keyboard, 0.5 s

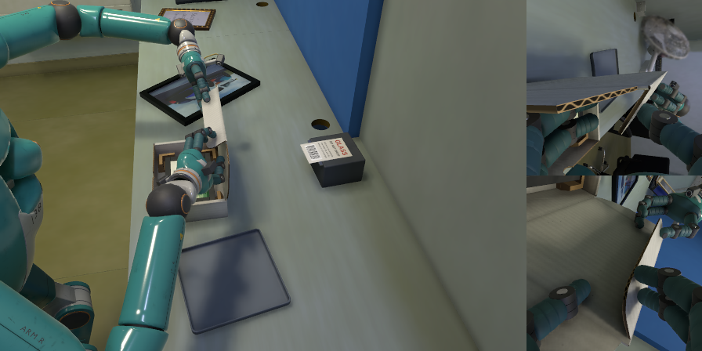R -112 598 719, 22 26 94, -42 -85 33, 39, tips 0 -30 145, 12 25 146, -12 28 146. L -141 597 894, 34 37 -86, -1 -92 -40, 33, tips 0 29 145, 12 -21 146, -12 -21 146. Base. Camera 787, -1 69 73, 100 1 0

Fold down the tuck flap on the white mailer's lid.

R> d5 r35 k3 e5 j22 x1 thumb 0 1 0 index 0 2 1 L> a3 r34 w1 k1 q4 j7 z7 thumb 0 5 1 index 0 -7 1 middle 0 -7 1
